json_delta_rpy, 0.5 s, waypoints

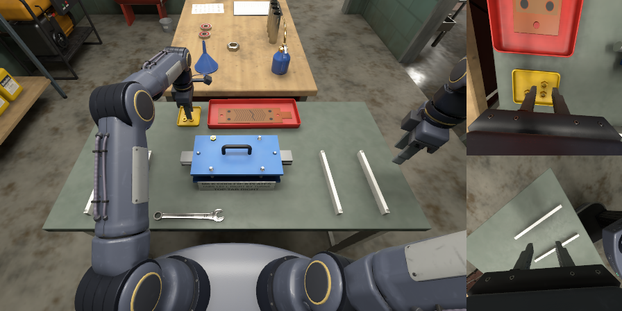R 361 -429 1016, 0 0 -100, -87 50 0, 45. L 658 173 869, 0 0 -100, -100 0 0, 31. Base. Head 0 55. Camera 45 -1 1453, 57 0 -82, 0 -100 0

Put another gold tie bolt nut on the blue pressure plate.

{"right": {"position": {"x": -0.1, "y": 0.0, "z": 0.0}}, "left": {"position": {"x": 0.4, "y": 0.0, "z": -29.9}, "rotation": {"roll": 0.1, "pitch": 0.1, "yaw": 0.3}, "grip": 0.24}, "base": {"forward": 0.0, "left": -0.2, "turn_left": 0.0}}
